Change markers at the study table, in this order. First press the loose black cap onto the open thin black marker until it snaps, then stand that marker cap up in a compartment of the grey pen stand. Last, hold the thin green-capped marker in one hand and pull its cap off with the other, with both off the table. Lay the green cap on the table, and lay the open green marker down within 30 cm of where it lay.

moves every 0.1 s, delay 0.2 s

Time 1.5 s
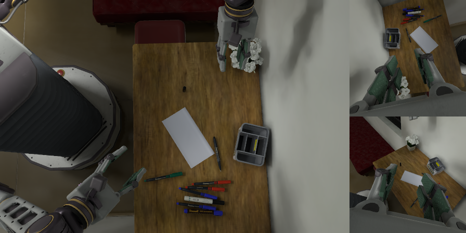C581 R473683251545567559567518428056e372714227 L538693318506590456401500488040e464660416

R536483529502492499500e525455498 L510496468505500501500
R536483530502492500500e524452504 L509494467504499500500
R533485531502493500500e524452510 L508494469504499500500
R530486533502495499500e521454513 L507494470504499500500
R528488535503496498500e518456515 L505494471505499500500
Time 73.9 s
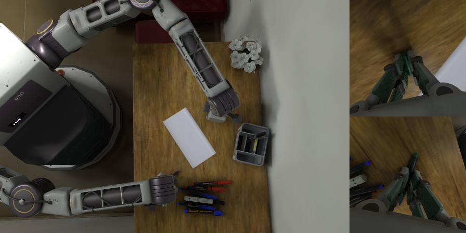C581 R492784233500600500430500572009e391740226 L537785298500600499479499402012e478715380

hold
hold
R498500501 L499501502
hold
hold
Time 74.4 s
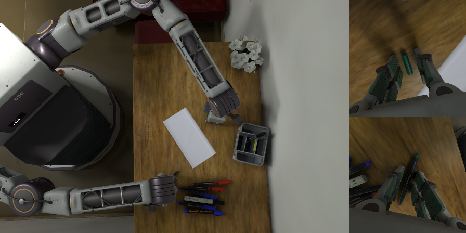C581 R492784233500600499430500572036e392740227 L537784297499600499479499402045e478715379

R499499501 L499500501
R499498501 L499499501
R498493501 L498494502
R495485501 L496486502
R490475502 L491474503
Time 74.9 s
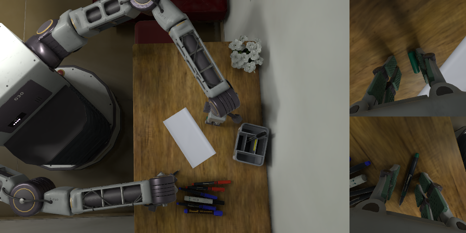C581 R492784233499600500430500572044e392740227 L538785298500600500479500402045e478715379

R483466502 L485464505
R478460503 L480459508
R475458504e489484484 L478458509
R477464504e490485487 L480464509
R483474502 L485475506
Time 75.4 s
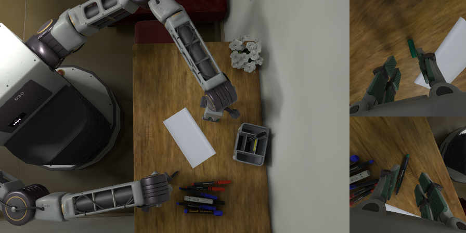C581 R486771234500600499430501572044e388735221 L532771300500600499479499402045e475712384

R490485501 L491485503
L496493501
hold
hold
hold
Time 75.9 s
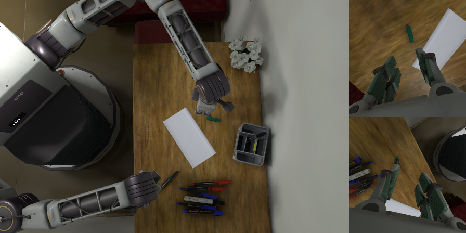C581 R479760235500600500430500572044e384730215 L526760303500600499480499402045e473710389

hold
hold
hold
hold
hold
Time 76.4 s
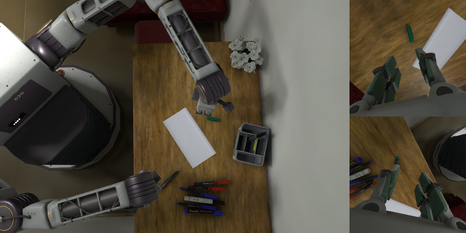C581 R479760235500600500430500572044e384730216 L526760303500600499479499402045e473710389

hold
hold
hold
hold
hold
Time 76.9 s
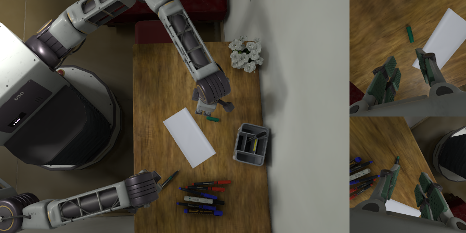C581 R479760235500600500430500572044e384730216 L526760303500600499479499402045e473710389

done
